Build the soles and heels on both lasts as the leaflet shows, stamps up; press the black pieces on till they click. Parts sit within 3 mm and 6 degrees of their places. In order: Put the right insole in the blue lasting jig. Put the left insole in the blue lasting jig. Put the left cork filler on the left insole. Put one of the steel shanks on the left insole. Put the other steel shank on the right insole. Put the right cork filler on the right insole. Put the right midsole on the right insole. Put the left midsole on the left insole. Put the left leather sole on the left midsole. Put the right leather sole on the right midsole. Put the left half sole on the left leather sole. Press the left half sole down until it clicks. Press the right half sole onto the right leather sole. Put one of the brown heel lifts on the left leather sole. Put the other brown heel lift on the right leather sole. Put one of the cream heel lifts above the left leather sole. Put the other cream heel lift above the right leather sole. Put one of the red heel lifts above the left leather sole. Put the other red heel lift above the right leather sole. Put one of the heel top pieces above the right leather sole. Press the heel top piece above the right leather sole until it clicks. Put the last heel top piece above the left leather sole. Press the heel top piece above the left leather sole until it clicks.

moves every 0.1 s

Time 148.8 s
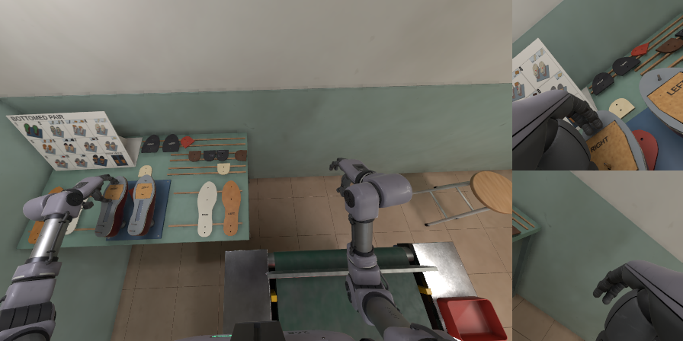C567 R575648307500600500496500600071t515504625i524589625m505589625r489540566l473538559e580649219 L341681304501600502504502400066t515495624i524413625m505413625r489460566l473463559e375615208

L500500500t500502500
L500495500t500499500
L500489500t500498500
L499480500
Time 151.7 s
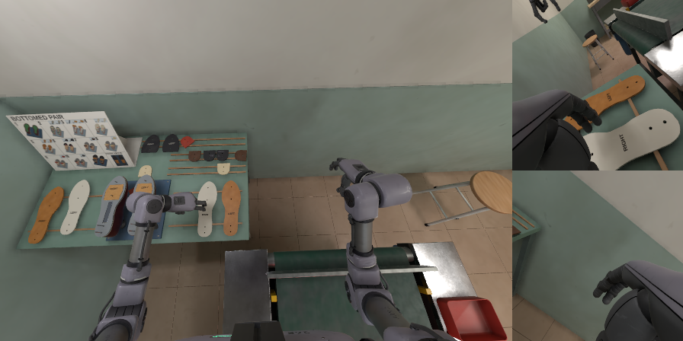C567 R575648307500600500496500600071t515504625i524589625m505589625r489540566l473538559e580649219 L431690285500600501403500477076t515499624i525408625m505408625r489460566l473463559e411646202

L530531494499513500500
L515528497499507500500
L505520499
L500511500500501500500
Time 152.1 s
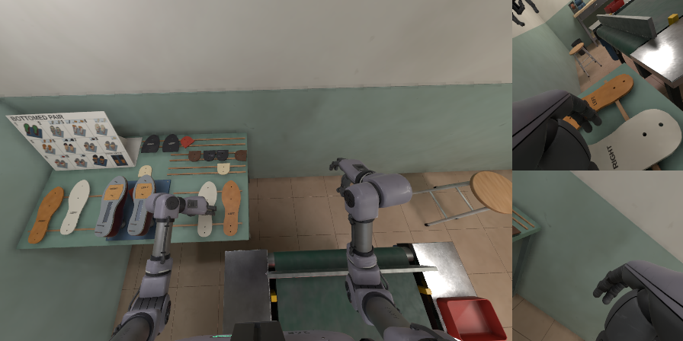C567 R575648307500600500496500600071t515504625i524589625m505589625r489540566l473538559e580649219 L439702284500600500401500489076t515499624i525408625m505408625r489460566l473463559e425650205

L499503500
hold
hold
L500506500
L499513500
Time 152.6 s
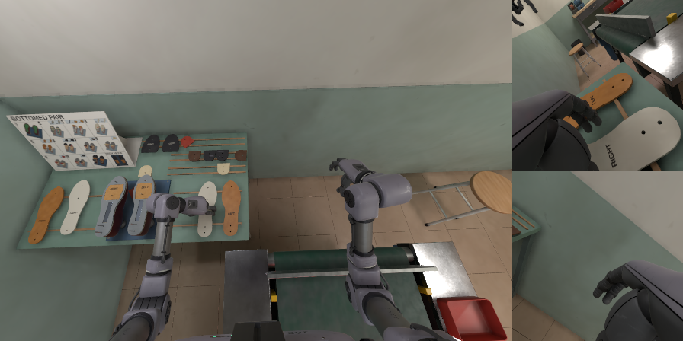C567 R575648307500600500496500600071t515504625i524589625m505589625r489540566l473538559e580649219 L439703284500600500401500490076t515499624i525408625m505408625r489460566l473463559e426650206

L500515500
L500513500
L500508500
hold
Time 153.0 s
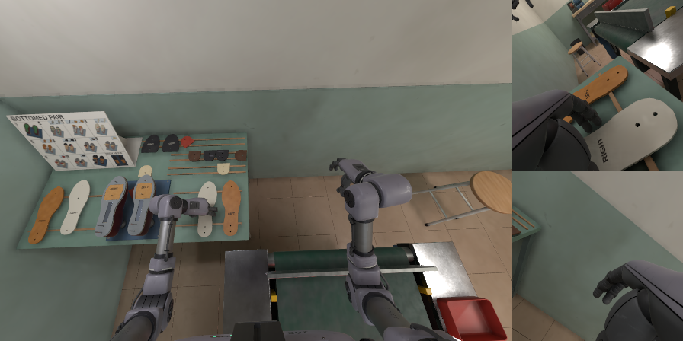C567 R575648307500600500496500600071t515504625i524589625m505589625r489540566l473538559e580649219 L439708284500600500401500489076t515499624i525408625m505408625r489460566l473463559e427651206

hold
hold
Lt500495500i500503500m500504500
Lt500493500i500505500m500505500
Lt500493500m500505500
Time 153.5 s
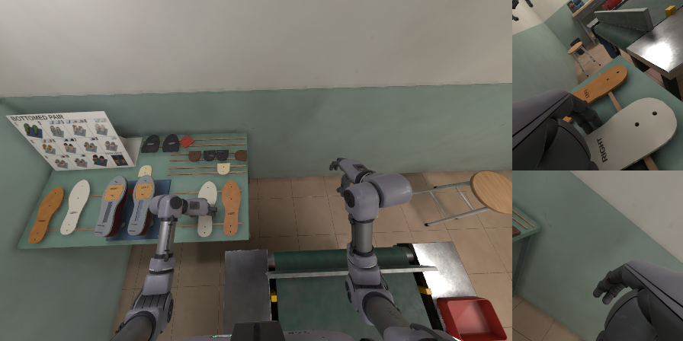C567 R575648307500600500496500600071t515504625i524589625m505589625r489540566l473538559e580649219 L439708284500600500401500489067t515494624i524412625m505412625r489460566l473463559e427651206

Lt500494500i500505500m500505500
Lt500495500i500505500m500505500
Lt500500501i500505500m500500501
Li500505500m500499500
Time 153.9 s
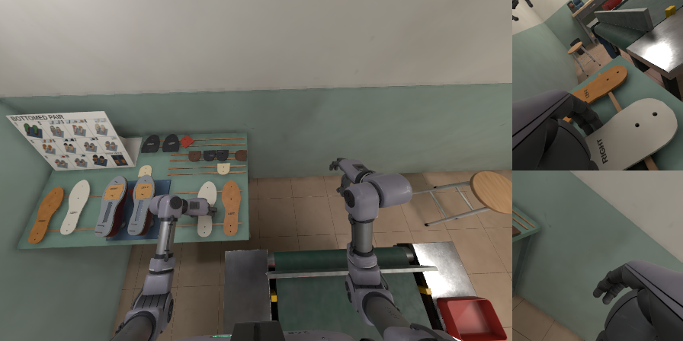C567 R575648307500600500496500600071t515504625i524589625m505589625r489540566l473538559e580649219 L439708284500600500401500489063t515493624i524416625m505414626r489460566l473463559e427651206

Lt501485499i500505500m500506499r500500499l500499499
Lt502469495i499511499m500514497r500500497l500500498
Lt503459490i499517498m500519496l500500497
Lt503462491i499519498r500500497
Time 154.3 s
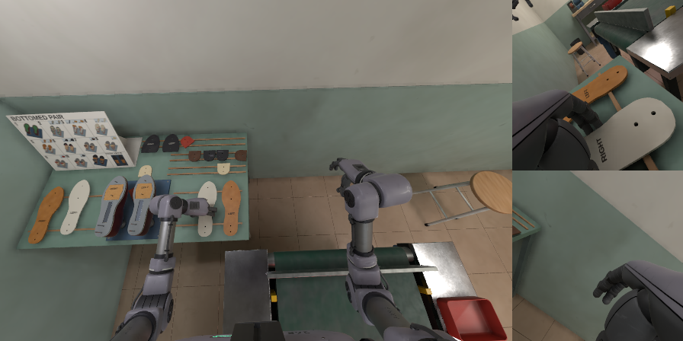C567 R575648307500600500496500600071t515504625i524589625m505589625r489540566l473538559e580649219 L439708284500600500401500489058t515489624i524416625m505415625r489460564l473463557e427651206

Lt503462491i498521497m500520496r500500497l500500498
Ll500500498
Lr500500497l500500498
hold
L496494499r500499497l500499498
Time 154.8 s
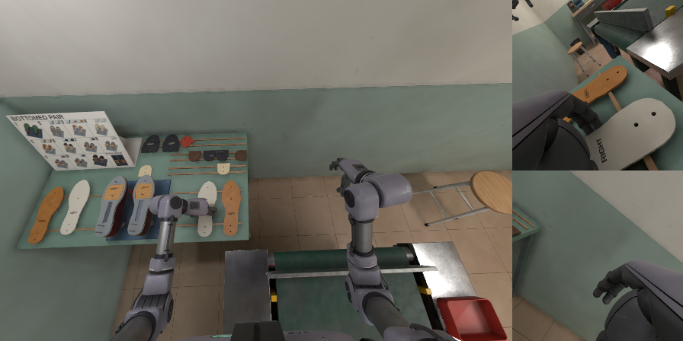C567 R575648307500600500496500600071t515504625i524589625m505589625r489540566l473538559e580649219 L439708284500600500401500489058t514489625i524416625m505415625r489460560l473463554e427651206

L489484498501502500500
L478471497502506500500
L469459497502508500500r500499498l500499499
L463450496503510500500
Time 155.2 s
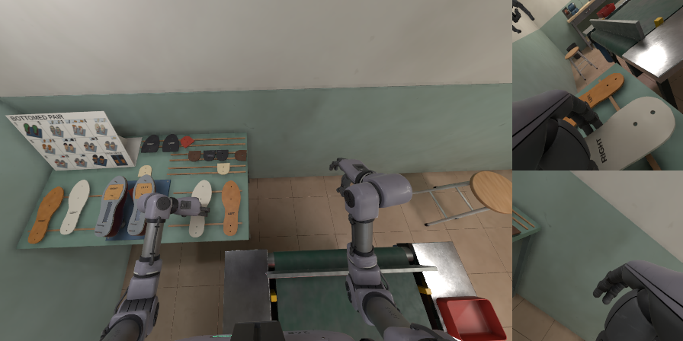C567 R575648307500600500496500600071t515504625i524589625m505589625r489540566l473538559e580649219 L431698283500600502400500496058t514489625i524417625m505415625r488458557l473461552e415647205

L461448496503510499500
L463450495502510499500r500499499l500499499
L468456496502508500500
L474464497502507500500
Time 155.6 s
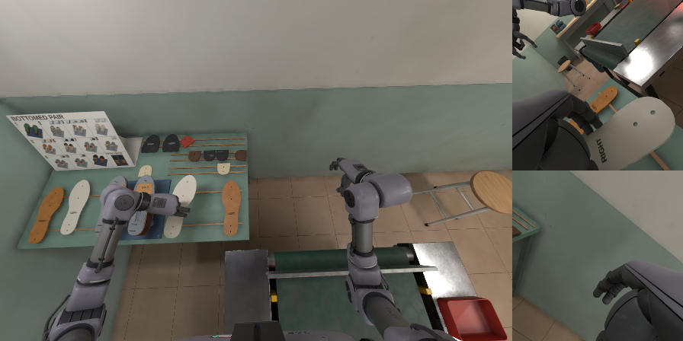C567 R575648307500600500496500600071t515504625i524589625m505589625r489540566l473538559e580649219 L416677281500600506401500510058t514489625i524417625m505415625r488457556l472460551e388631204

L481475497501505499500
L489485498501503499500
hold
hold
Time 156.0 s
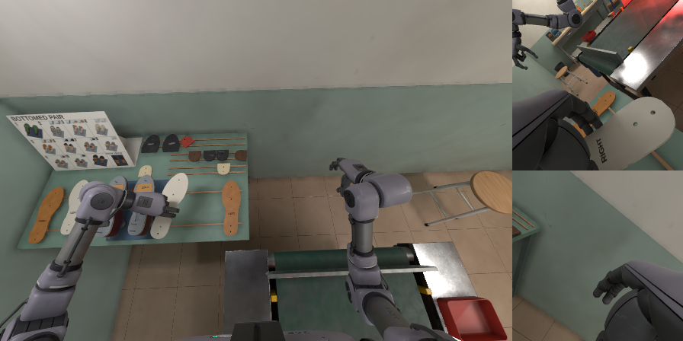C567 R575648307500600500496500600071t515504625i524589625m505589625r489540566l473538559e580649219 L411670280501600508401500515058t514489625i524417625m505415625r488457556l472460551e378621204

Lt505461490
hold
hold
B501500500
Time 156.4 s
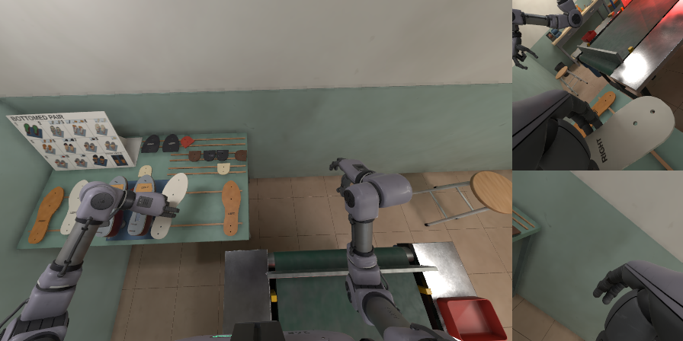C567 R575648307500600500496500600071t515504625i524589625m505589625r489540566l473538559e580649219 L411670280501600508401500515058t515489625i524416625m505415625r488457556l472460551e379621204

B505505504
B512515512
B520527521
B527536529
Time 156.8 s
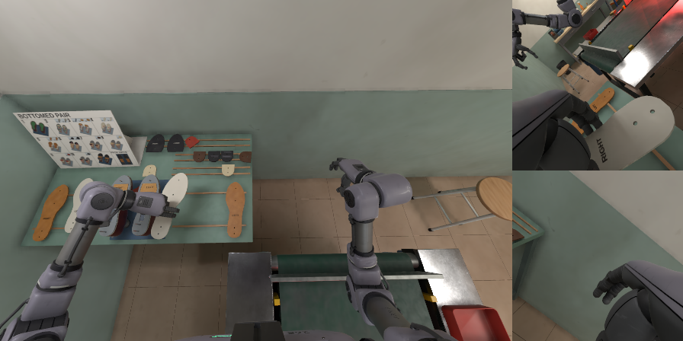C567 R575648307500600500496500600071t515504625i524589625m505589625r489540566l473538559e580649219 L411670280501600508401500515058t516489625i524416625m505415625r488457556l472460551e378621204

B533544535
B536549539
B539552541
B538550540
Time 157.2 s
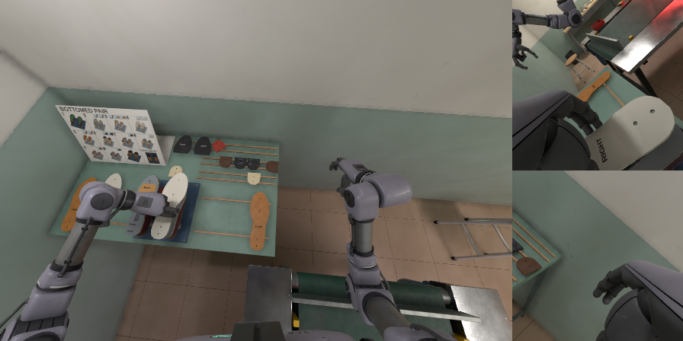C567 R575648307500600500496500600071t515504625i524589625m505589625r489540566l473538559e580649219 L411670280501600508401500515058t516489625i524416625m505415625r488457556l472460551e379621203

B535547538
B531542534
B526535528
Lt503462490 B519525520
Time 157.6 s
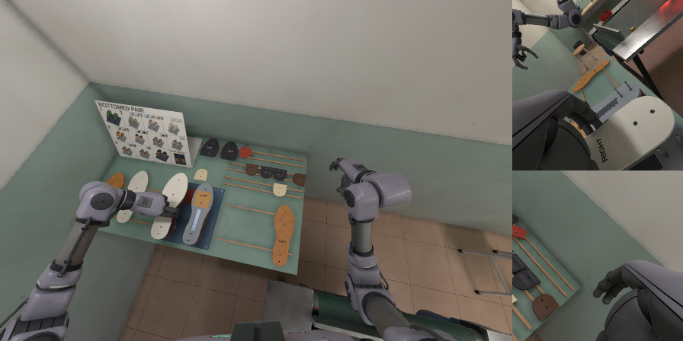C567 R575648307500600500496500600071t515504625i524589625m505589625r489540566l473538559e578649221 L410670280501600508401500515058t516489625i524416625m505415625r488457556l472460551e377621204

B510513511
hold
hold
hold
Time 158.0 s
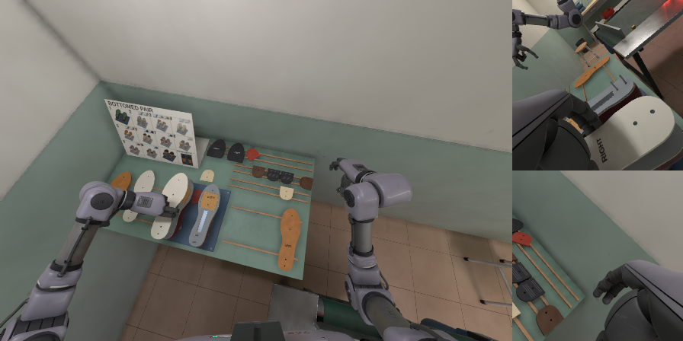C567 R575648307500600500496500600071t515504625i524589625m505589625r489540566l473538559e580649219 L411670280502600508401500515058t515489624i524416625m505415625r488457556l472460551e378621204

hold
hold
hold
hold
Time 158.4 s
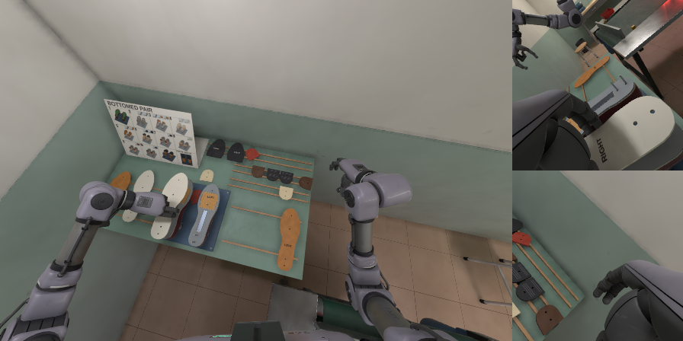C567 R575648307500600500496500600071t515504625i524589625m505589625r489540566l473538559e580649219 L411670280501600508401500515058t515489624i524416625m505415625r488457556l472460551e379621204

L499506501498501500500
L499513501496502500500
L501513501
L500509500
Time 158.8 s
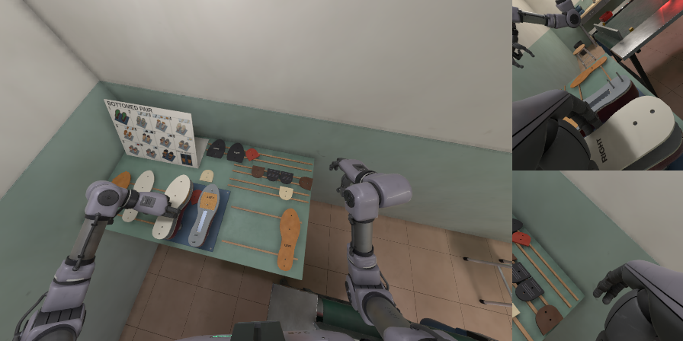C567 R575648307500600500496500600071t515504625i524589625m505589625r489540566l473538559e580649219 L411674280502600504401501517058t515489624i524416625m505415625r488457556l472460551e383626206

L499507500
L500509500
L501511500
L500511500
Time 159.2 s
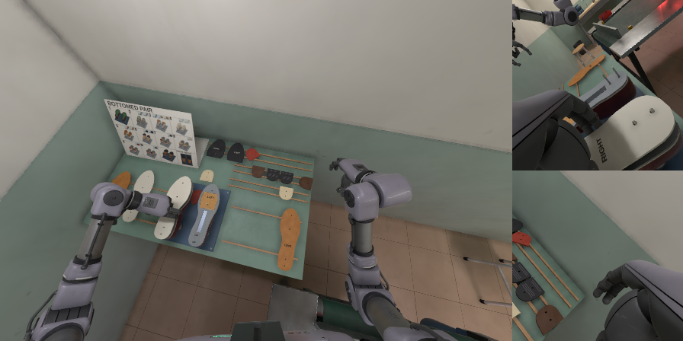C567 R575648307500600500496500600071t515504625i524589625m505589625r489540566l473538559e580649219 L411678280502600504401501517058t515489624i524416625m505415625r488457556l472460551e386629206

L499508500
L500505500
L500503500
L501502500500501500500
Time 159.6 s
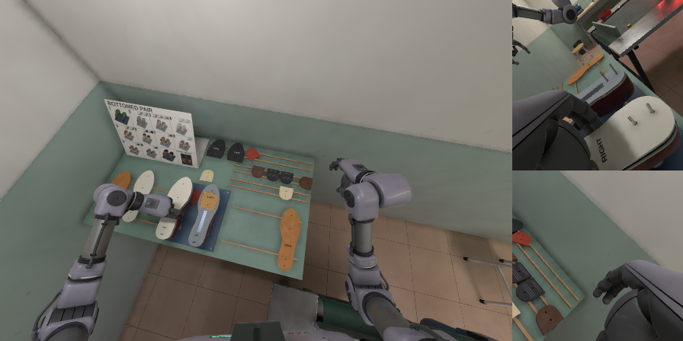C567 R575648307500600500496500600071t515504625i524589625m505589625r489540566l473538559e580649219 L410680280502600504401501517058t515489624i524416625m505415625r488457556l472460551e388630206

L500502500
L500503500500500500500
L500505500
L500505500
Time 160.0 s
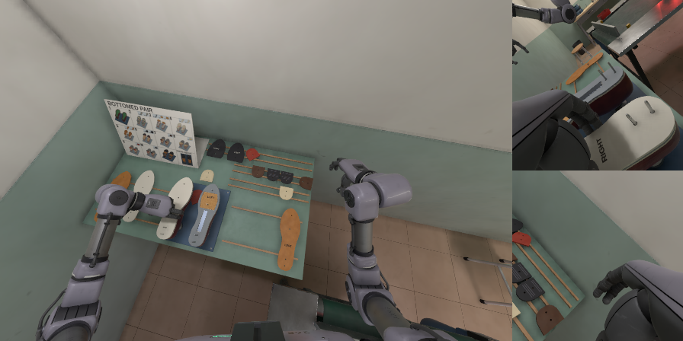C567 R575648307500600500496500600071t515504625i524589625m505589625r489540566l473538559e580649219 L411682280502600504401501517058t515489624i524416625m505415625r488457556l472460551e389631206

L500503500
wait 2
L500500500t501480497i499510499m500510498
Lt500499500i500501500m500501500
Lt500501500i500499500m500499500
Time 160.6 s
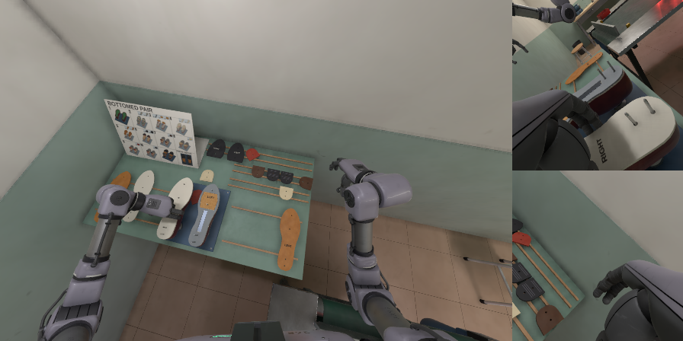C567 R575648307500600500496500600071t515504625i524589625m505589625r489540566l473538559e580649219 L410682280502600504401501517061t515491624i524416625m505414625r488457556l472460551e389632206

Li500499500
Lt500499500i500499500m500499500
Lt500499500i500499500m500499500
Lt500504500i500495500m500495500
Lt500509500i501492500m500492500r500502505l500501504
Lt500508500r500503506l501502505
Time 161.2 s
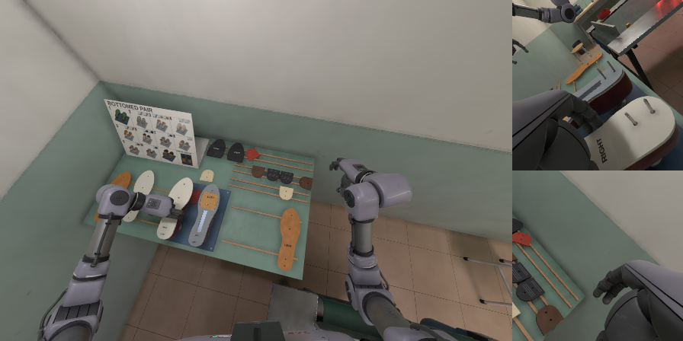C567 R575648307500600500496500600071t515504625i524589625m505589625r489540566l473538559e580649219 L410682280502600504401501517071t515496624i524410625m505409625r488458557l472460552e389632206

Lt500503500i500497500m500497500r500502508l501502506
L500497500i500501500m500501500l500501504
L500493500t500498500i500502500m500502500r500500504l500500503
L500485500m500503500
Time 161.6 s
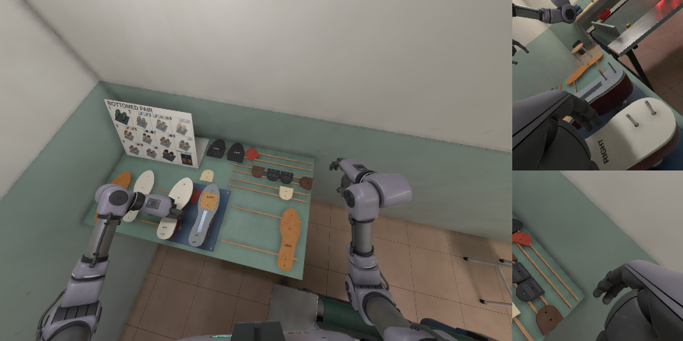C567 R575648307500600500496500600071t515504625i524589625m505589625r489540566l473538559e580649219 L410681280502600504401501517077t515499624i525408625m505407625r489460565l473462558e388631206

L500476500l500500501
L500472500
L500476500
L500484500
